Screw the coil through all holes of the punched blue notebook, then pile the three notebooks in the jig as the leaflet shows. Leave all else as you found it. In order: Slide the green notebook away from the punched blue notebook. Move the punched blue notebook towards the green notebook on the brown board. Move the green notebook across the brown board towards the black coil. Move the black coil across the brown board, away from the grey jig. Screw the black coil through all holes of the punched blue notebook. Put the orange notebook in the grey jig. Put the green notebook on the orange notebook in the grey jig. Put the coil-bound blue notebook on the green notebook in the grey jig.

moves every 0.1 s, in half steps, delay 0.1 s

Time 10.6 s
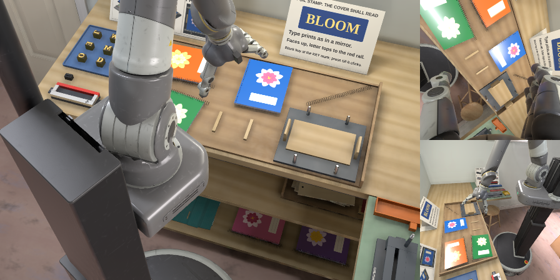C554 R507764499515595528574470561152t500404674i530595676m500595676r470595676e480609441

B500500572
B500500568
B500500563
B500500558
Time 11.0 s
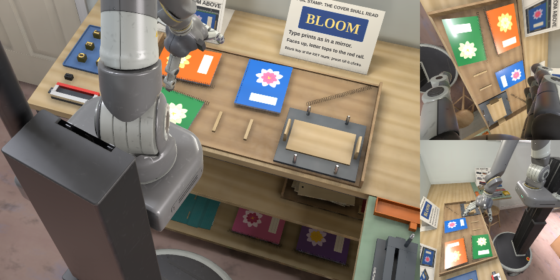C554 R481764508509595531559470575152t500404674i530595676m500595676r470595676e466609446

B500500550
B500500543
R503500500 B500500535
B500500526
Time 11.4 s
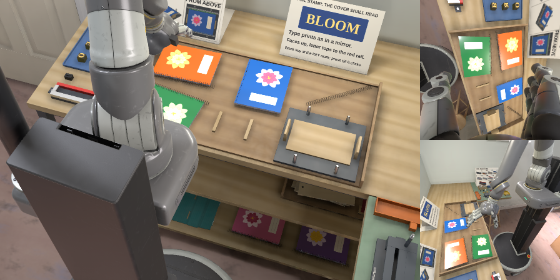C554 R462764510504595532547470583152t500404674i530595676m500595676r470595676e456609447

B500500517
R503500500 B500500509
hold
hold
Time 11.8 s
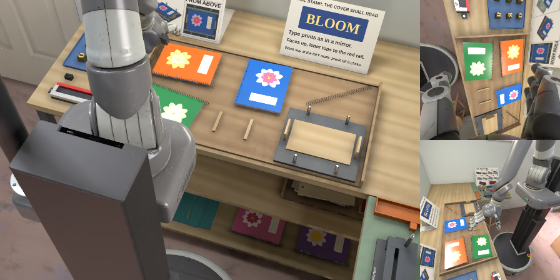C554 R457764511503595532543470585152t500404674i530595676m500595676r470595676e453609447

hold
R500504500
R500514500e500514500
R500528500e500528497
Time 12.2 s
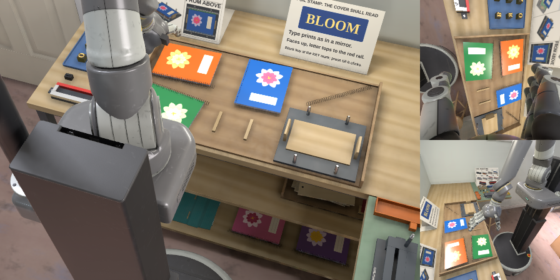C554 R457765511503595532543470585152t500404674i530595676m500595676r470595676e453609447

R500540500e498540499
R500548500e497546508
R500548500e497546508
R500546500e496544505
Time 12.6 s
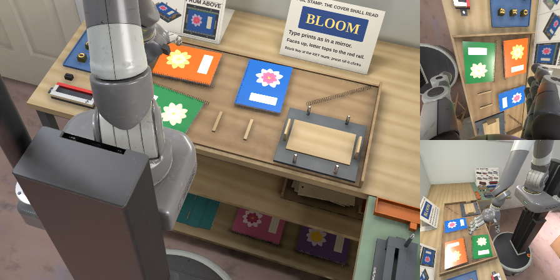C554 R457775511503595532543470585152t500404674i530595676m500595676r470595676e453618448

R498542499e497542500
R498538499e500540497
R500538500e500540497
R500540500e500540500
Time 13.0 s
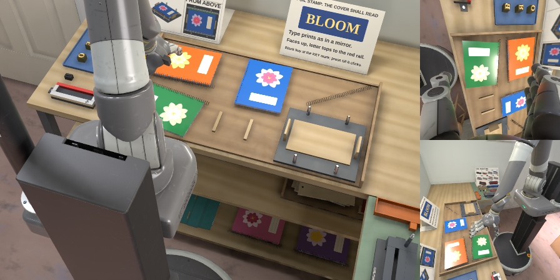C554 R457784511503595532543470585152t500404674i530595676m500595676r470595676e452627449

R500538500e501540498
R500540500e501540498
R500540500e501542498
R500538500e502540497
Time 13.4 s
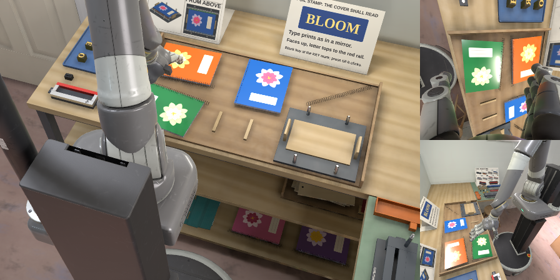C554 R457793511503595532543470585152t500404674i530595676m500595676r470595676e452636448

R500528500e504532488
R501514498e505518491
hold
hold
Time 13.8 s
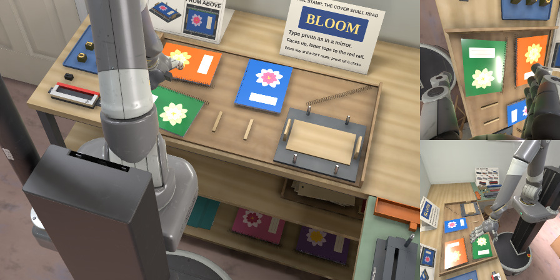C554 R457798511503595532543470585152t500404674i530595676m500595676r470595676e453643447

hold
hold
R502502501t500501501i500498501m500498501r500498501
R505512504493500499500t500503502
R507528508484500500500t500510504i500494502m500494502r500494502
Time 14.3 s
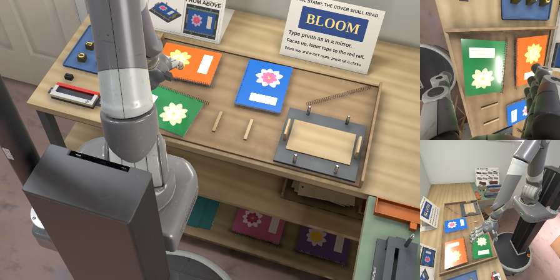C554 R457798511503595532543470585152t500404674i530595676m500595676r470595676e453643447

R513548513476500501500t500504502i500498501m500498501r500498501
R518560516469500504500t500509504i500495502m500495502r500495502
R515562517468500505500t500498500i500500501m500500501r500500501
R513556513472500503500t500498499
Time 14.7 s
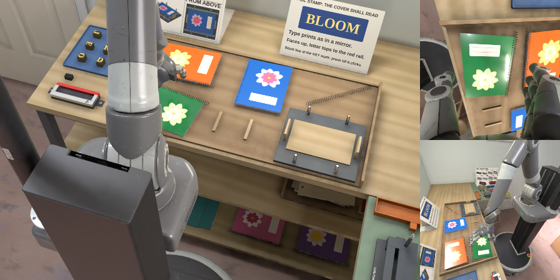C554 R459808513502599515543485589152t500410677i530591678m500591678r470591678e463651459

R507544508483498502500t500496498i500501500m500501500r500501500
R502534504494498501500
R503528500
R501524498
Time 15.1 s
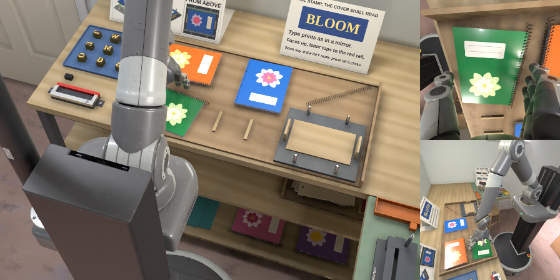C554 R461818515500600501543499590152t500408676i530591678m500591678r470591678e469661470

R500518500
R500512500
R500506500
R500504500
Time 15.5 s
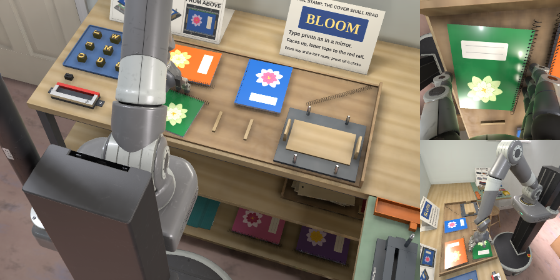C554 R461822514501600501543499590152t500407675i530591678m500591678r470591678e469664472

hold
Rt500501501
Rt500506501i500496500m500496500r500496500
R500502500i500495500m500495500r500495500
R500500500
Rt500506501i500501500m500495500r500496500
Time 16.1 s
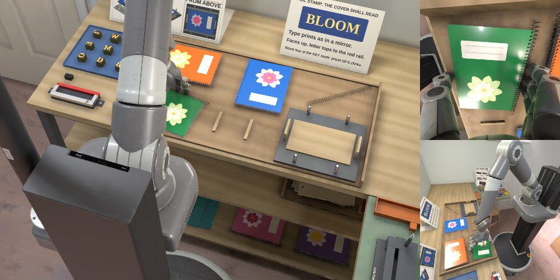C554 R461822515500600501543499590152t500409675i530587678m500587678r470587678e469664472

Ri500501500m500495500r500495500
Rt500502501i500499500m500499500r500499500
Rt500507503i500495501m500498501r500498501
Rt500512504i500493502m500496502r500496502
Rt500516505i500493502m500493503r500493503
hold
Ri500493502m500492502r500493502
R501502498500502500500
R502502494500504500500
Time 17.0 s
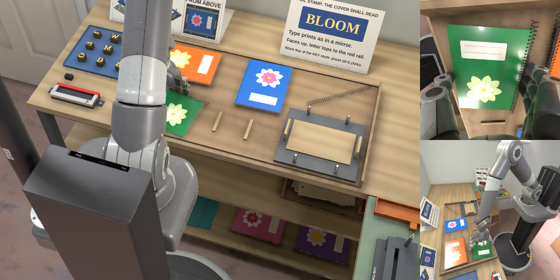C554 R461822514500600501543499590150t500411676i530585678m500585679r470585679e469664472

R506502487501508498500m500493502
R508502473501514498500
R509502469500520500500
R506502469500524500500
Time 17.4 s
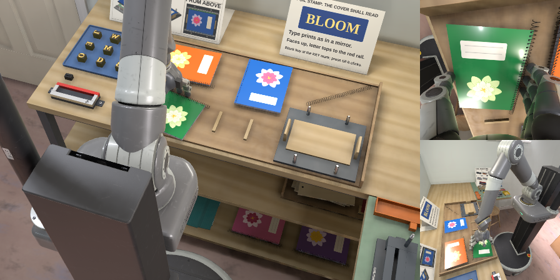C554 R462822512501600501548499588150t500412676i530585678m500585678r470585679e468662471

R503502474501530498500
R497502478501534498500
R495502481500534500500
R495502483500534500500
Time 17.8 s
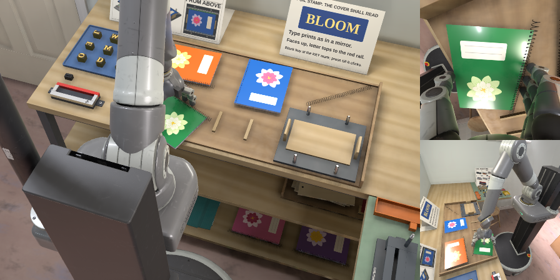C554 R463822506501600501566499575150t500412676i530585678m500585678r470585679e466661470

R497502485501536498500
R496502486501536498500
R496502489500536500500
R495502491500536500500
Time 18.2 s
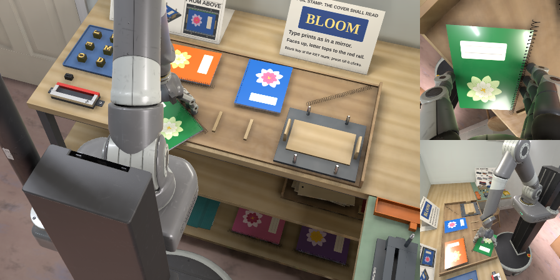C554 R462822503501600500583499556150t500412676i530585678m500585678r470585679e462660469

R496502489501536498500
R496502489501536498500
R495502491500536500500
R493502492500536500500
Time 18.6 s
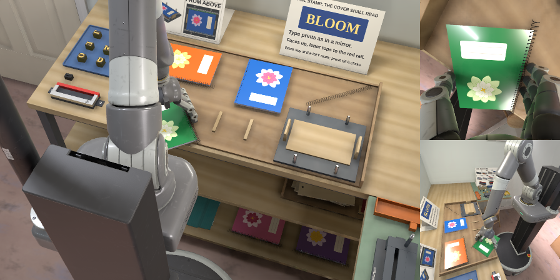C554 R461822500501600500595499532150t500412676i530585678m500585678r470585679e459659468

R492502491501536498500
R489502491501536498500
R489502491500536500500
R490502490498536499500
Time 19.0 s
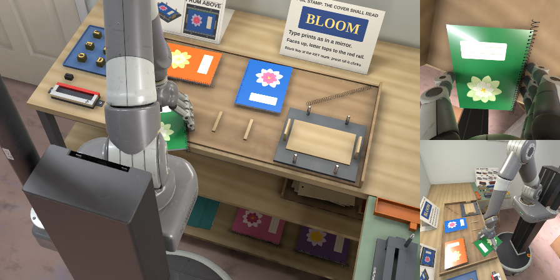C554 R460822498501600500600499506150t500412676i530585678m500585678r470585678e456659468

R490502490498536499500
R487502490501534498500
R486502492501534498500
R486502492500536500500
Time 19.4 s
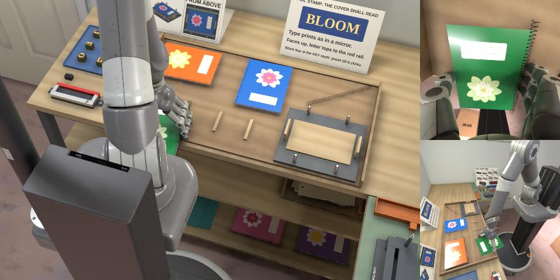C554 R458822496501600500598499480150t500412676i530585678m500585678r470585678e452658467

R486502492498534499500
R488502493498526499500
R491502495500516500500
R496502499500508500500
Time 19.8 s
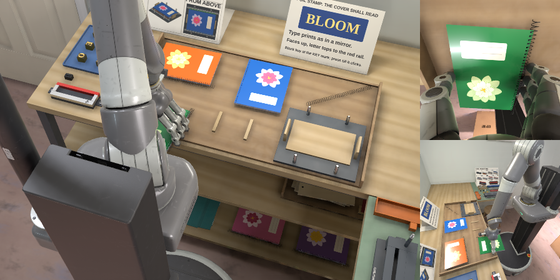C554 R455822495501600499591499458149t500412676i530585678m500585678r470585678e448658467

hold
hold
Rt500510503i500494502m500494502r500494502
Rt500503501i500498501m500498501r500498501
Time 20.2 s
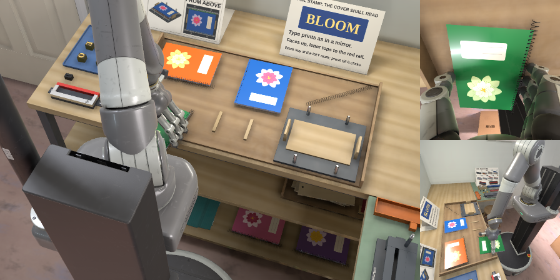C554 R454822494500600499589499455150t500412676i530585678m500585678r470585678e448658467

Rt500499500i500501500m500501500r500501500
Rt500498500i500502500m500502500r500502500
Rt500497500i500503500m500503500r500503500
Rt500496500i500504500m500504500r500504500
Rt500493497i500506498m500507498r500506498
Rt500493497i500505498m500505498r500505498
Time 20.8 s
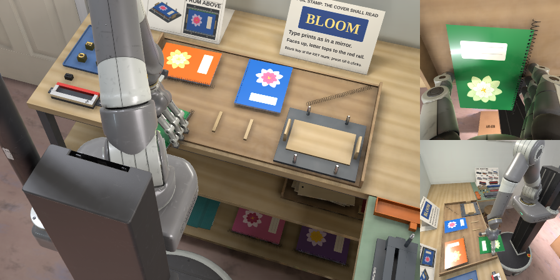C554 R454822494500600499589499455152t500408676i530590678m500589678r470589678e448658467

Rt500494496
Rt500497498r500502499
Rt500500499
Rt500501501
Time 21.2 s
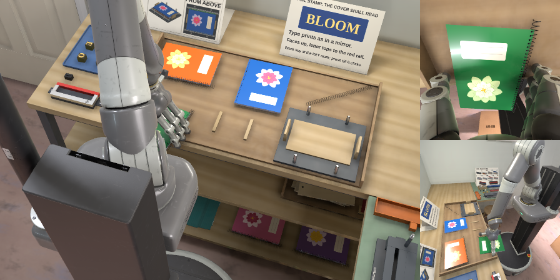C554 R454822495501600499589499455152t500402673i530594676m500594676r470594676e448658467

hold
hold
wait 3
R501496498
R501490498
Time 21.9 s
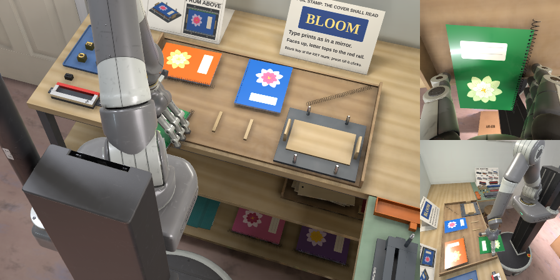C554 R454822495501600499589499455152t500403674i530594676m500594676r470594676e448658467

R500476500
R502460501501500498500
R509440505506500499500
R522426507511500499500e515446433
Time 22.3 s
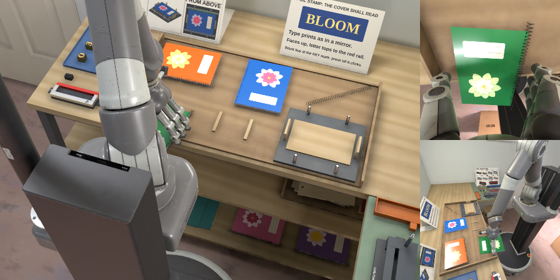C554 R454817495501600500589499455152t500403674i530594676m500594676r470594676e447654462

R539420515518498496500
R552420521524496496500
R559430526527496496500
R566440529528496494500
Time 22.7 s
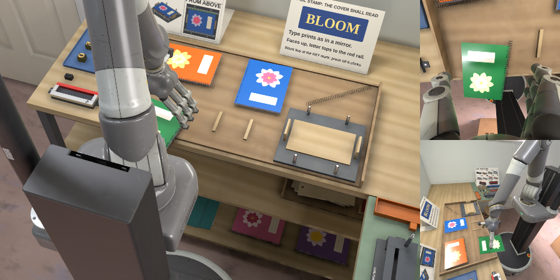C554 R462799498503599513590504456152t500403674i530594676m500594676r470594676e452642446

R568458531526496490500
R566476529523498490500
R568486533522498489500
R580494538518496486500
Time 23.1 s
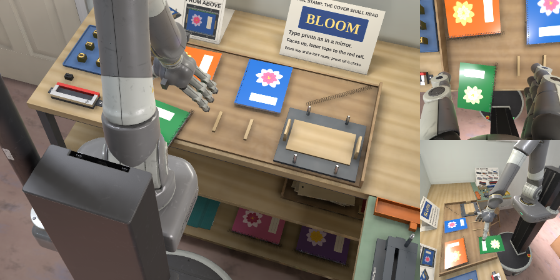C554 R477789505507594532591507460152t500403674i530594676m500594676r470594676e461638437

R587500541514496488500
R590500544509496489500
R594500546500498490500
R592500548489496494500
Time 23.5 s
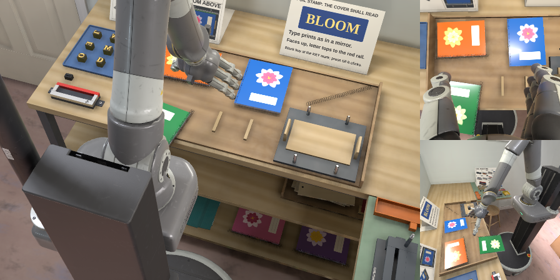C554 R496789515514589542593502463152t500403674i530594676m500594676r470594676e472640440

R592502548483496499500
R592504548478496503500
R589510545473496504500
R583522543471496508500
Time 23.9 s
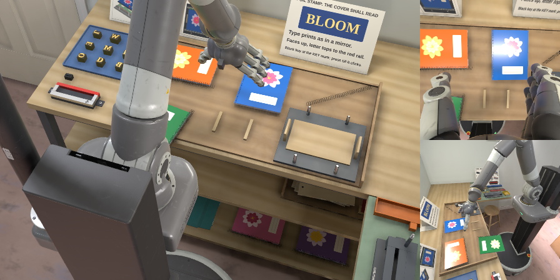C554 R516789525514594532594497467152t500403674i530594676m500594676r470594676e479646449

R577532541470496509500
R574540538470496512500
R564542533474496513500
R544534525483498509500
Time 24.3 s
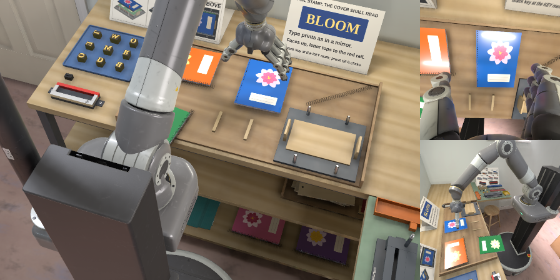C554 R533796534506599509596497471152t500403674i530594676m500594676r470594676e490662464

R526520516489500504500
R511506506
R502502501500500500500
hold
